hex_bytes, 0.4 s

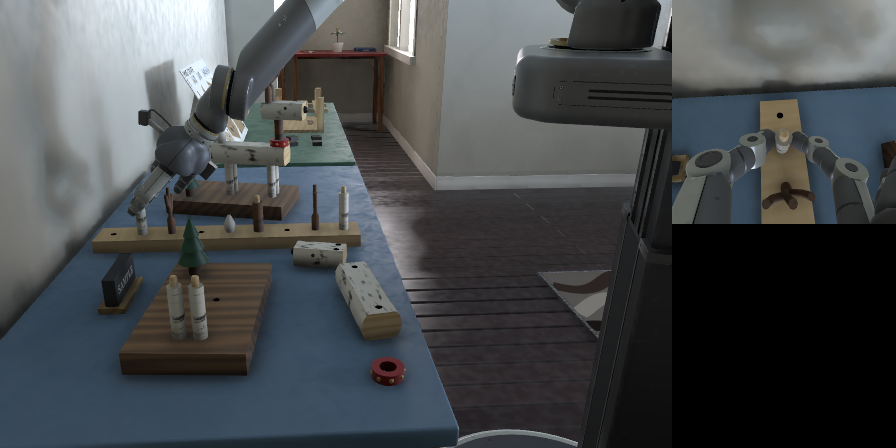R -369 348 1022, -67 74 3, 5 0 100, 15, tips 0 -21 176, 30 125 157, 0 17 179, -30 125 157. Camera 438, 0 36 93, 100 0 0

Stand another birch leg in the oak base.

8328007CB800800800FFF80091877880076887680068471F80076B874
